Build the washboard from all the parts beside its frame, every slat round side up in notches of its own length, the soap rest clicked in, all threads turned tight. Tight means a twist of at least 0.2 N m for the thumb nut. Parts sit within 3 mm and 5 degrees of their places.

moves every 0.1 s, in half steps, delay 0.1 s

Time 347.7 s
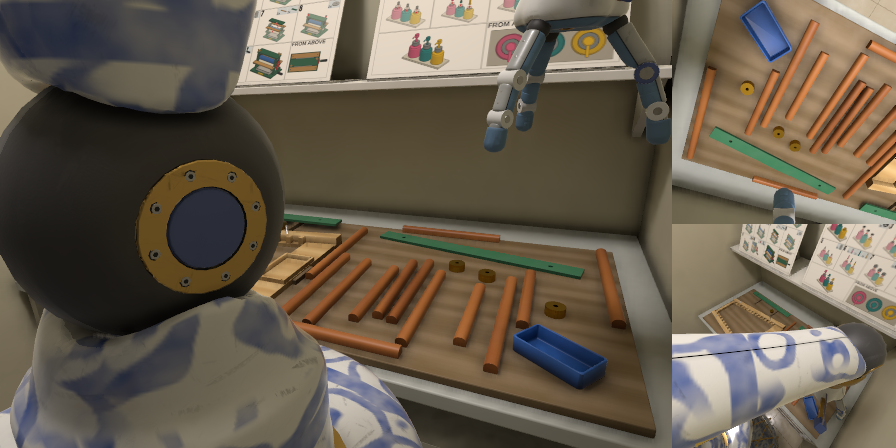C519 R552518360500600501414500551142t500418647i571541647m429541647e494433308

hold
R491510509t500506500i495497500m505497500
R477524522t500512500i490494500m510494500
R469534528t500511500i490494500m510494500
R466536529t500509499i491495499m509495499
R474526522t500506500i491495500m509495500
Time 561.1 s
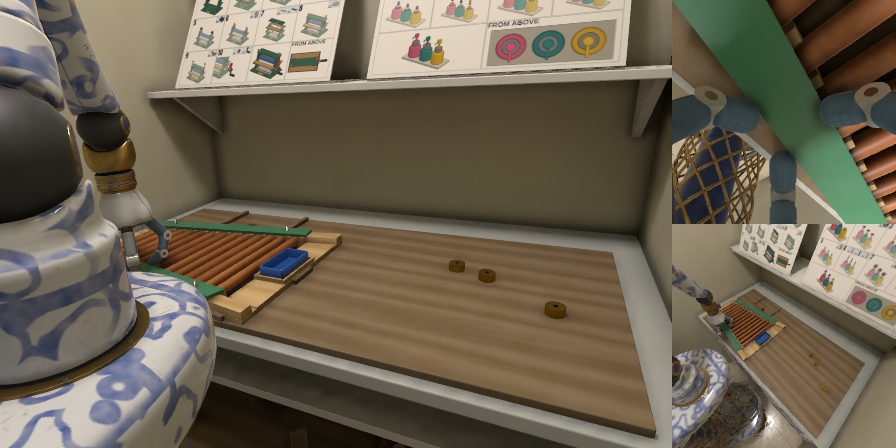C519 R406580423501600499600499495037t500475632i528516633m480511631e410448381

Rt500497500i502501503
Rt500497500i503502504m497502500
Rt500495501i505503507m493504503
Rt500494503m493505505
Rm494504504
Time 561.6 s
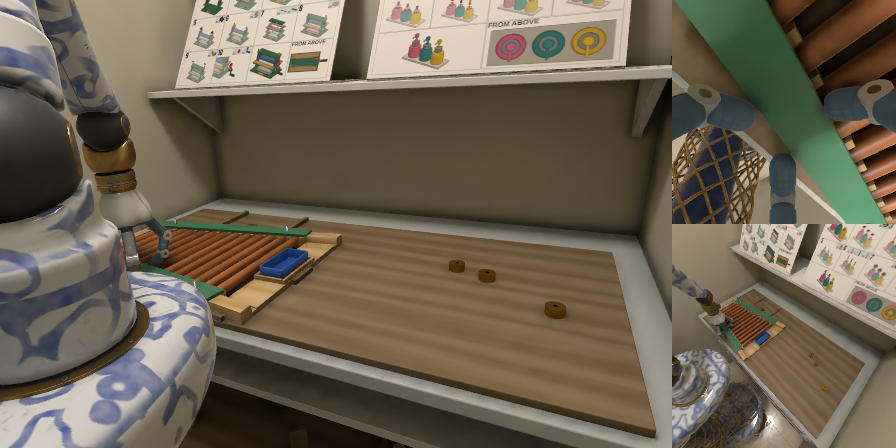C519 R406580423501600499600499495046t500470633i531518638m474514632e410448381

Ri504503504
Ri505503503
R500502500t500499500i506504504m499501501
R500500500t500499501i507504504
R500492500t500498501i507504503
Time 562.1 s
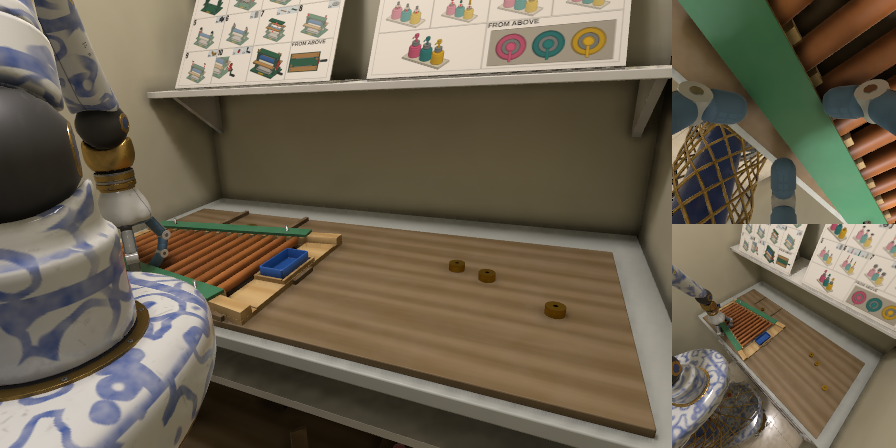C519 R406579423501600500600499494052t500467635i531518640m470517636e410448381

R500486500t500499501i507504503
R500488500i504502500
Ri497498497
Ri494497495
Ri494496494
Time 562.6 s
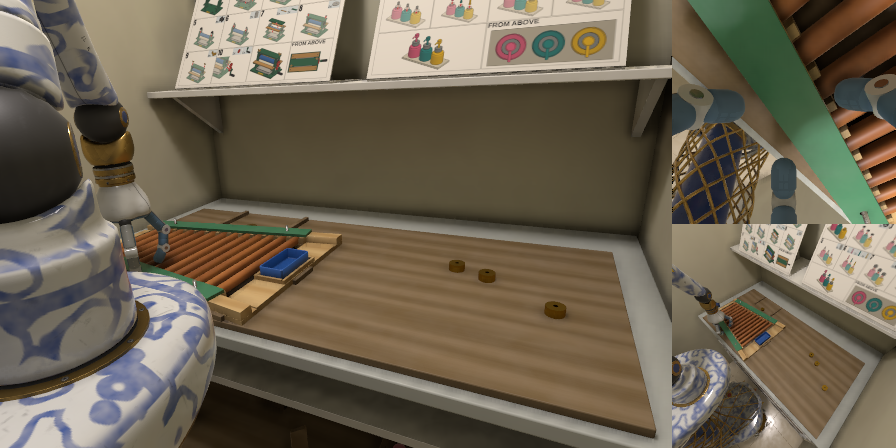C519 R406577423501600499600499495058t500465636i537521642m470517636e410447379

R504494500i496498496
R520466504
R543442510
R565450515501500503500
R573476517
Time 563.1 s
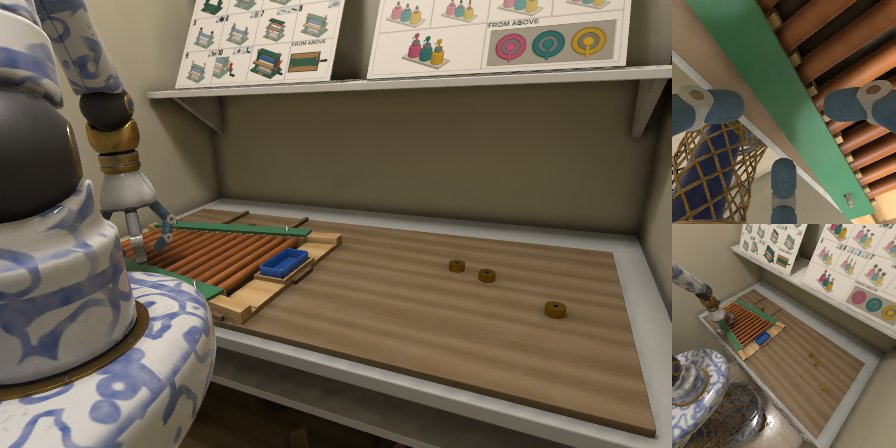C519 R410571424501600500600499495054t500465636i530518637m470517636e414443375

R551494512502500501500
R519498503
hold
R500500500
hold
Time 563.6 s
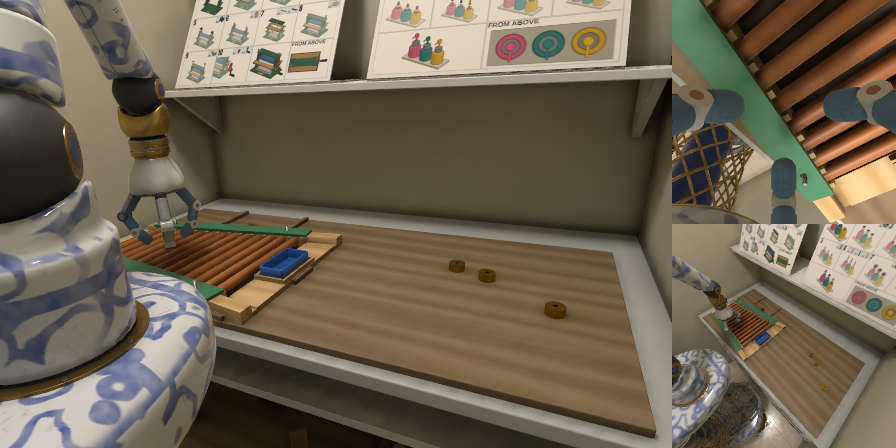C519 R420568426499600501600501495054t500465636i530518636m470517636e420442375

Rt500494504i505503504m495503504
Rt500483509i518510510m482510510
Rt500464511i531518511m469518511
Rt500460506i530517507m470518507
Ri525514500m475514500
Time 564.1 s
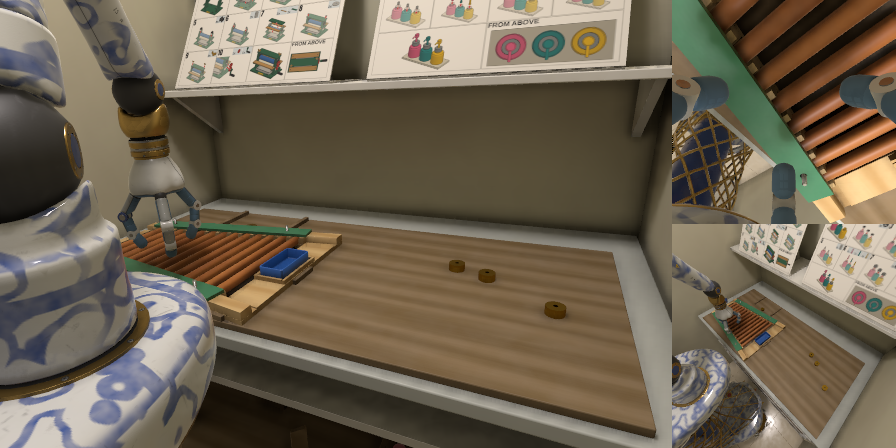C519 R421568426500600501600501495105t500439648i552530648m447530648e420442375

Rm487508498
Rt500496499
hold
hold
R546500500500472500500t500502500i498499500m501499500
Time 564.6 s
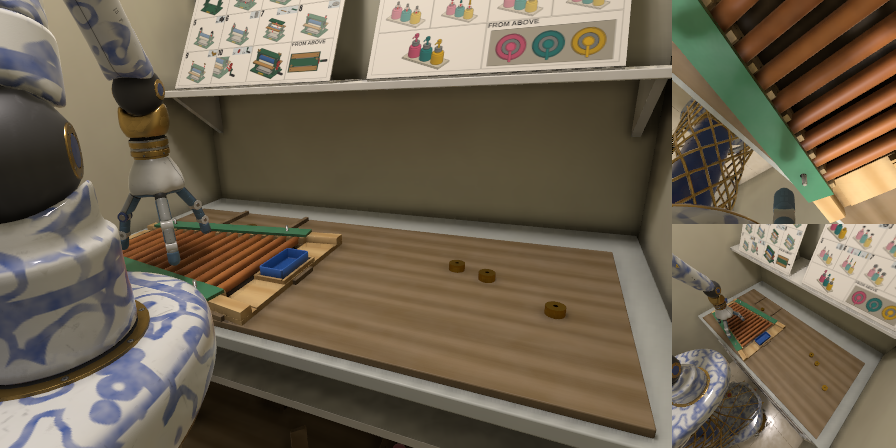C519 R421568426500600501600501495142t500418647i571541646m430541646e420442375

R591498500500442500500t500512500i493496500m506496500
R624500499500424500500t500513500i489494500m511494500
R633502498500416500500t500511500i490494500m510494500
R639506496498412499500t500507500i490494500m510494500
R639506496498412499500t500505500i490494500m510494500
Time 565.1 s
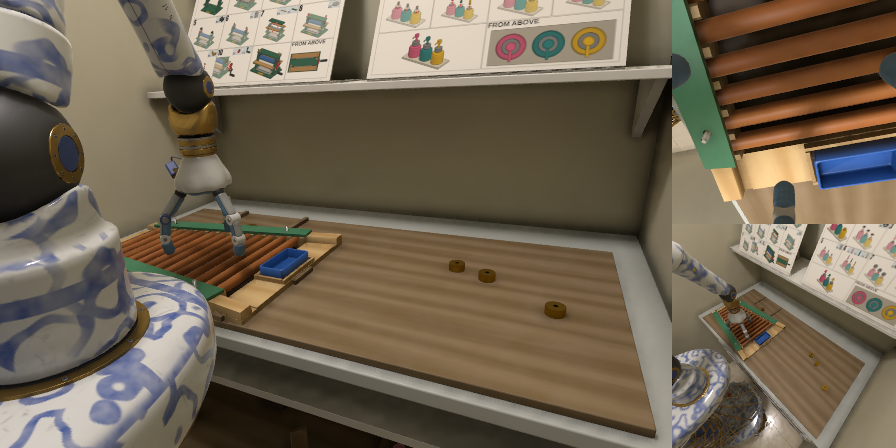C519 R447568426499600501586500551121t500432647i559534647m440535647e437442377

R639508496500412500500t500505500i490494500m510494500
R641508497501412498500t500505500i490494500m510494500
R641508497501412498500t500507500i490494500m510494500
R638508498501412498500t500508500i489494500m510494500
R641508497501412498500t500508500i489494500m510494500
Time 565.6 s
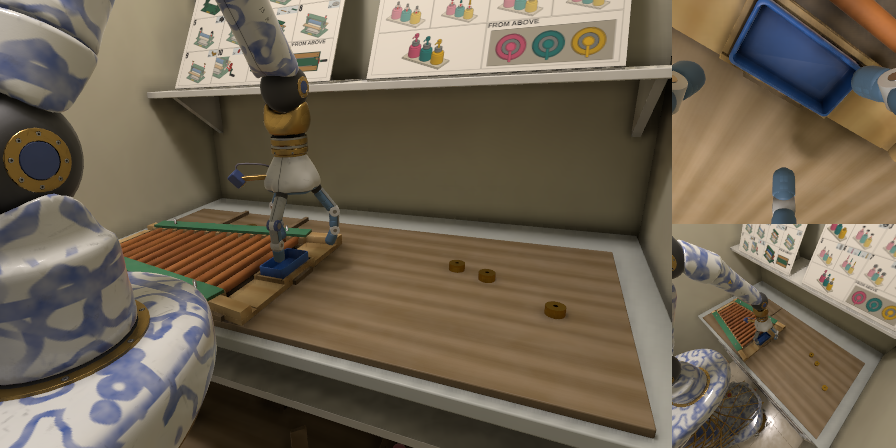C519 R485570426499600501522500597092t500441647i545525647m455526647e461448378

R639510496501412498500t500509500i489494500m510494500
R638512498501412498500t500509500i489494500m511494500
R638514498501412498500t500508500i489494500m511494500
R638514498501412498500t500511500i489494500m511494500
R635518499501414498500t500512500i495497500m506496500
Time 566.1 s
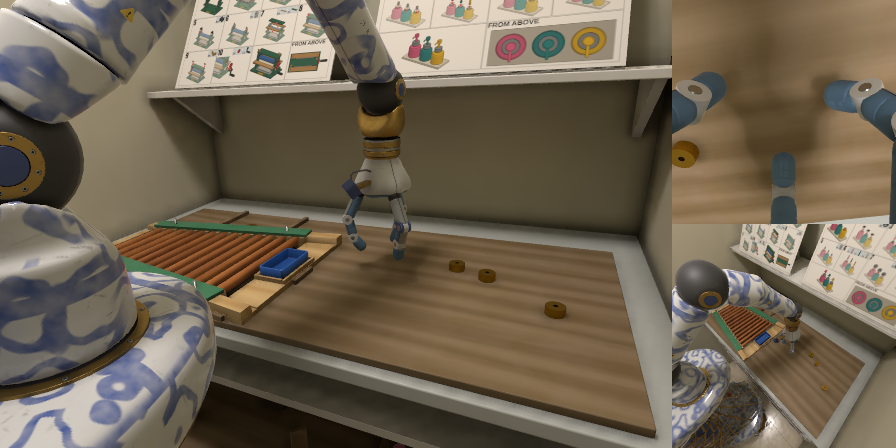C519 R522573426499600500445499583060t500454647i529517647m470517647e485463374

R622524498501422498500t500512500i495497500m505497500
R598528499501436498500t500513500m504498500
R555520500501462498500t500502499i497498499m503498499
R517508502t500504498i492496497m508495497
Rt500504500i499500500m501500500
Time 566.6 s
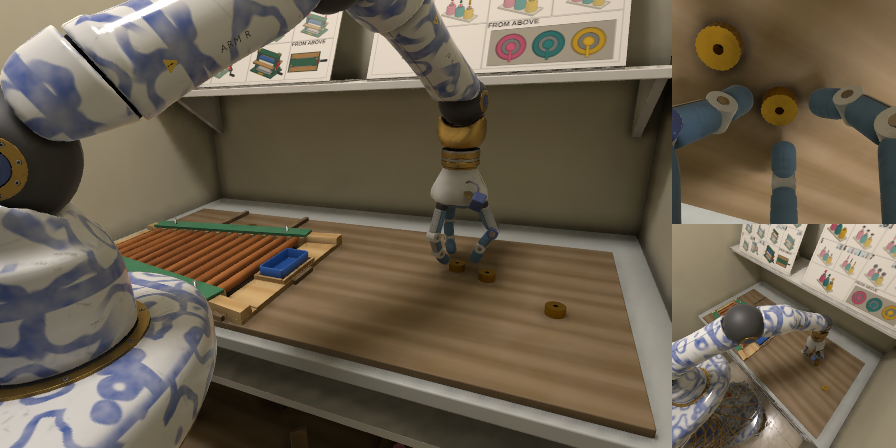C519 R546578425499600500410499543039t500469646i522513646m477513646e498478372

Rt500504500i498499500m503499500
Rt500505499i496498499m504498499
Rt500502501i503501501m498501501
Rt500501501
R499498502t500500501
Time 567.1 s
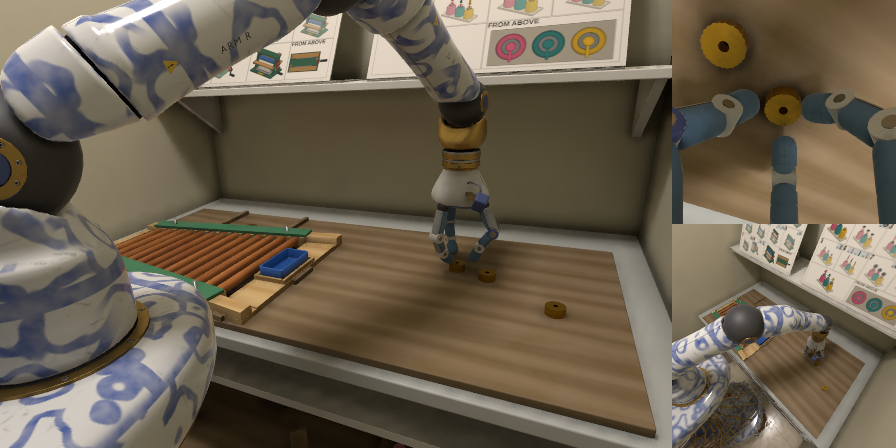C519 R546578426500600501410500543029t500474646i518511645m482511645e498477372

hold
hold
hold
R500518500
R500532500t500503500i497499500m503498500
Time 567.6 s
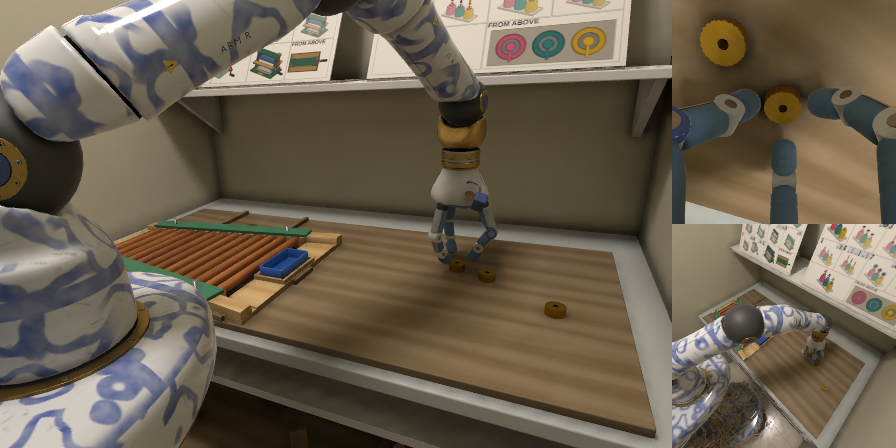C519 R546578426500600501410500543035t500474647i523513647m478513647e498477372

R502526501t500505500i495498500m505497500
Rt500505500
Rt500505500i495497500m505497500
Rt500505500i495497500m505497500
Rt500505500i495497500m505497500
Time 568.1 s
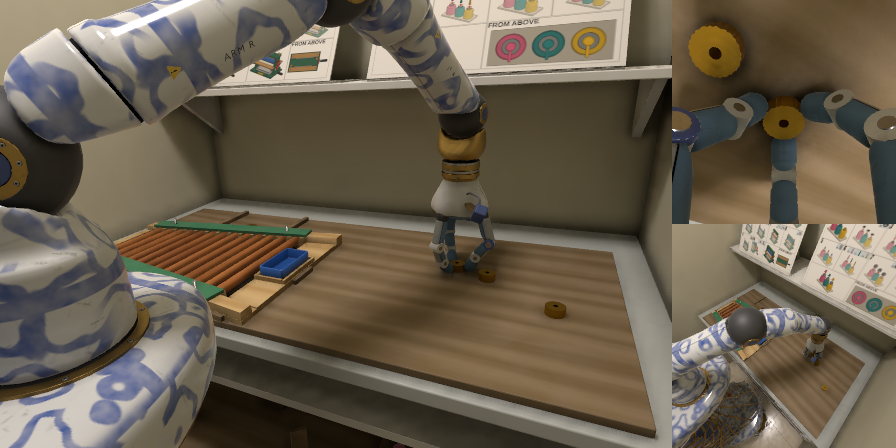C519 R546582426500600501410500543024t500480647i518510647m483510647e499480373

Rt500502499i497498498m503498498
Rt500505497i493496496m507496496
Rt500507496i491495494m509495494
Ri492495496
Rm508495496
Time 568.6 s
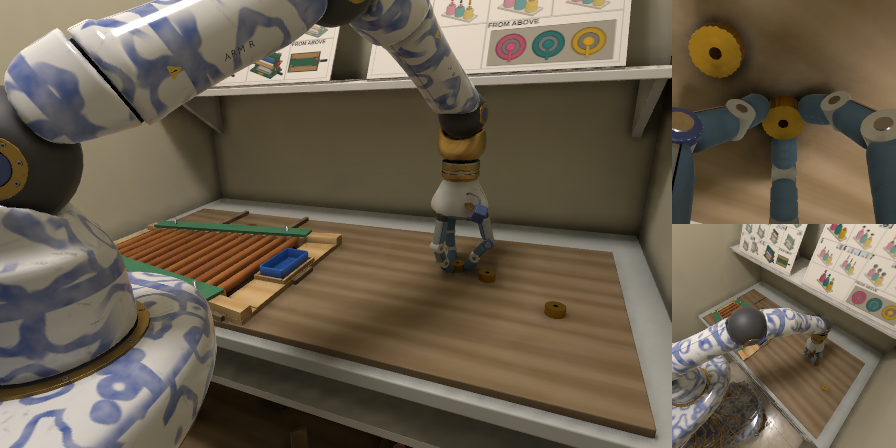C519 R546582426500600501410500543021t500481646i516510646m485509646e499480373

hold
hold
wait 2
R501498498
hold
hold
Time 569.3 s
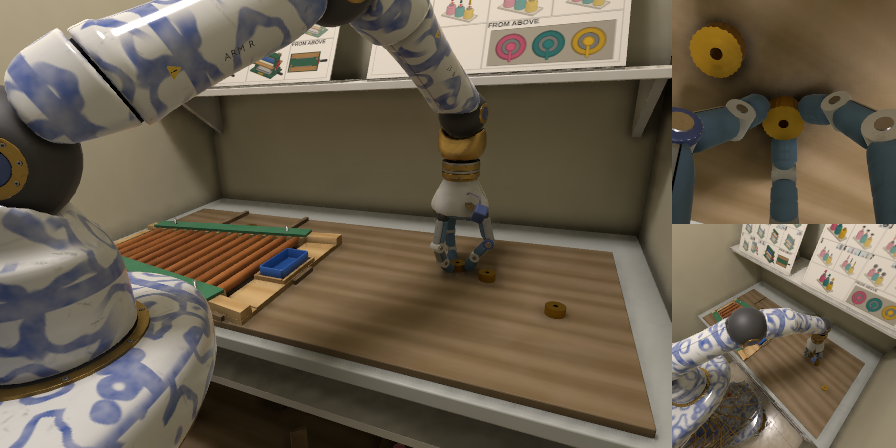C519 R546582426500600501410500543021t500481646i516510646m484509646e499480373

R500500500
hold
R498496499
R491474504500496500500
R478452511500488500500
R449452527500472500500
R423464540500458500500
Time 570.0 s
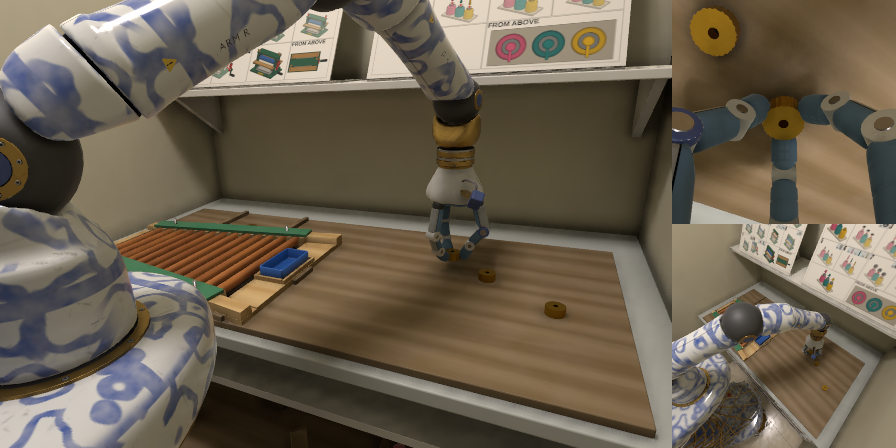C519 R543576427500600501407500538021t500481646i516510646m484509646e497476373

R407476549500452500500
R404482550500450500500
R404488550499448502500
R404490550499450502500
R401492551500450500500
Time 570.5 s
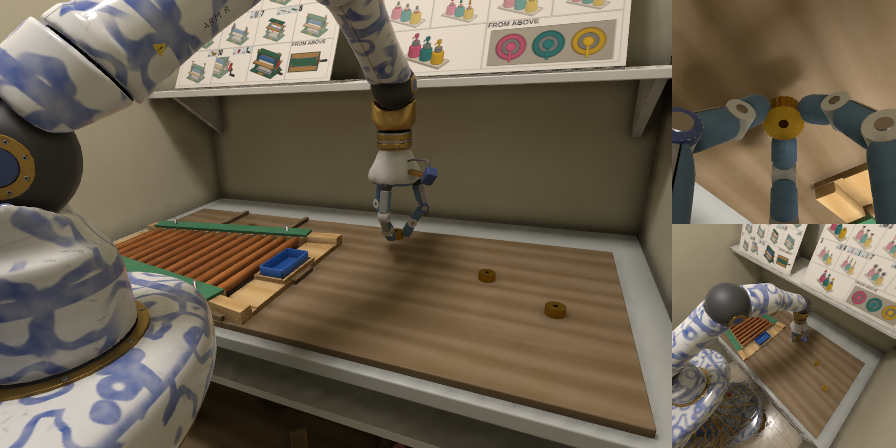C519 R516571441500600500401500489021t500481646i516510646m484509646e487467377

R402494549500450500500
R404494550499448502500
R404496550499448502500
R404496550501450503500
R404496550502450501500
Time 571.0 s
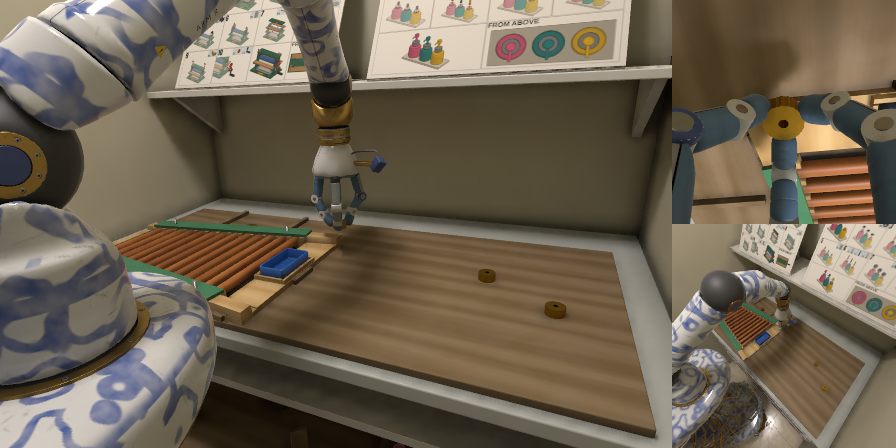C519 R490570454500600500417500445021t500481646i516510646m484509646e479466385

R402498549502450501500
R405502548500450500500
R412504545500454500500
R423504540502460501500
R453502524502476501500i493494496m507494496
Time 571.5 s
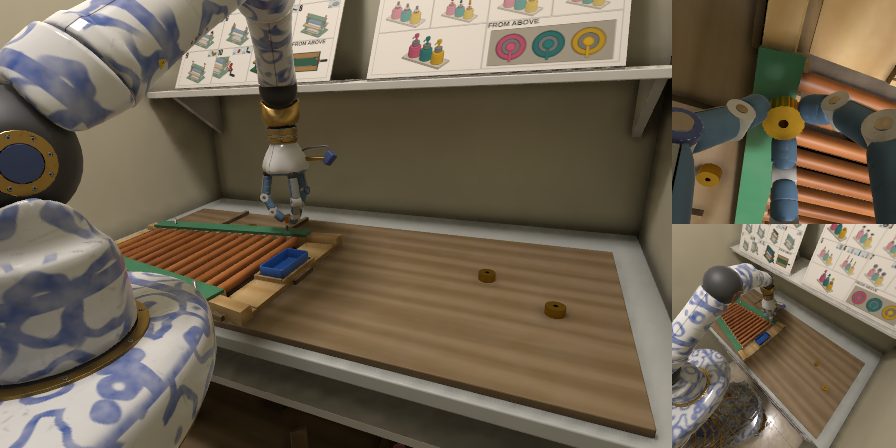C519 R466570466500600500448500415021t500481646i516510646m484509646e472470394

hold
hold
hold
R513500498499500502500
R524502497
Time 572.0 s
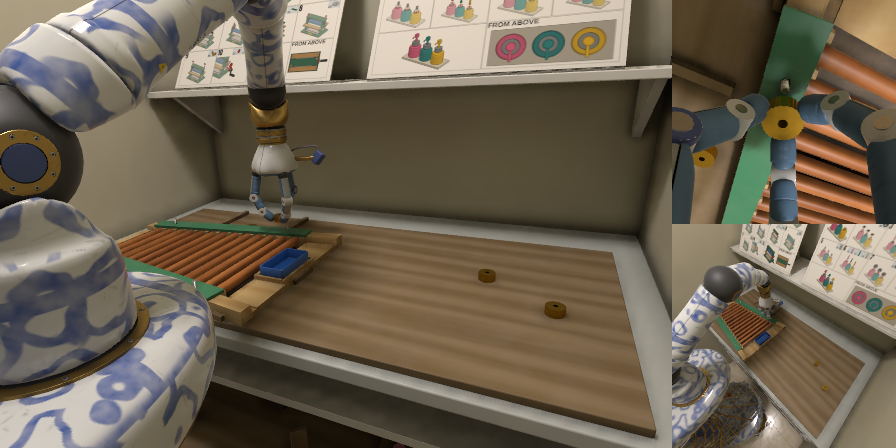C519 R464570467500600501451500413021t500481647i516509646m484508646e471470395

R520504497
R507506499
R500510500
R500512500
R500514500
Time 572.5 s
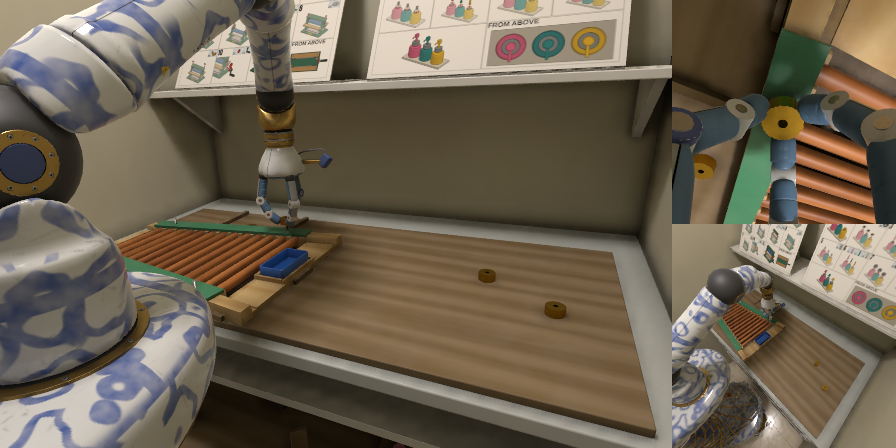C519 R467572467499600500451500413021t500481647i516509646m484508646e473472395

R500514500
R501510498
R501504498i494495497m507496497
hold
hold
R502500501498550499500
